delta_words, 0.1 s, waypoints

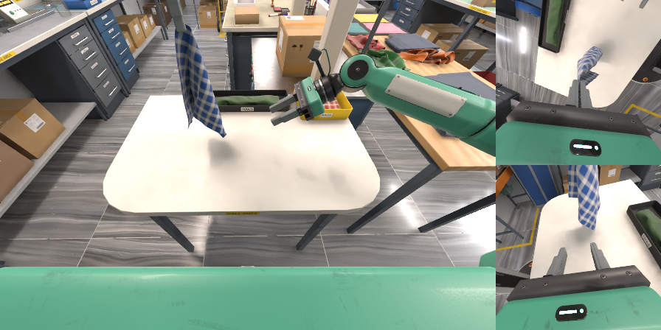R 78 321 430, -84 54 0, 0 0 100, 48. L -145 120 477, 0 98 21, 17 21 -96, 2. Base. Head 0 52. Camera 489, 0 79 61, 100 0 0

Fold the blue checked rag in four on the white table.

R left 20 up 2 away 2 tipleft 3 close 3 L left 2 up 4 away 1 tipnear 1 ccw 16 tipright 3 close 2 B500500500 E496499
